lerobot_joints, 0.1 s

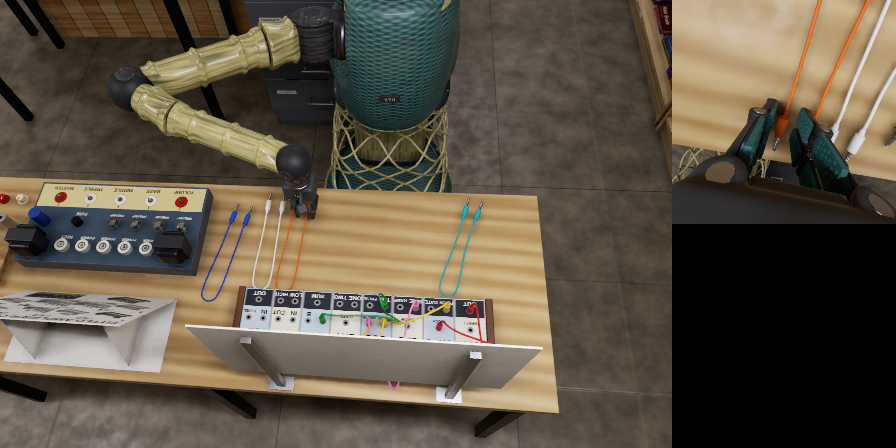R joints 106 61 77 134 97 85 76, 524 -218 877, -2 1 -100, -9 -100 0, 28. Torso joints 527. Base. Camera 1233 19 2160, -46 -10 -88, -8 99 -7
{"j1.pos": 105.8, "j2.pos": 61.4, "j3.pos": 76.9, "j4.pos": 134.0, "j5.pos": 97.2, "j6.pos": 85.4, "j7.pos": 76.4, "grip.pos": 25, "t1.pos": 527.1, "forward.pos": 0.0, "left.pos": 0.0, "turn_left.pos": 0.0}

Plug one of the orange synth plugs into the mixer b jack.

{"j1.pos": 105.6, "j2.pos": 61.3, "j3.pos": 76.6, "j4.pos": 133.7, "j5.pos": 96.7, "j6.pos": 85.1, "j7.pos": 76.2, "grip.pos": 25, "t1.pos": 527.1, "forward.pos": 0.0, "left.pos": 0.0, "turn_left.pos": 0.0}
